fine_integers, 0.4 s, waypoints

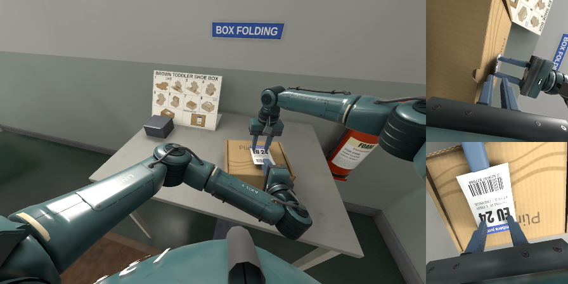R 572 -110 117, -5 0 -100, -9 100 0, 40. L 471 -119 129, 96 10 -25, 25 3 97, 15. Base. Head 9 41. Camera 111 13 527, 74 11 -66, 15 -99 0
57179,-10977,11712,1451,-30917,13,3953,47058,-11864,12874,13341,14791,11439,1500,0,0,0,1506,7196

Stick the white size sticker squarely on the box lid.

57089,-10993,11711,1471,-30862,-73,3955,43024,-7801,13158,13265,14692,11497,1500,13,-13,-2,1503,7195
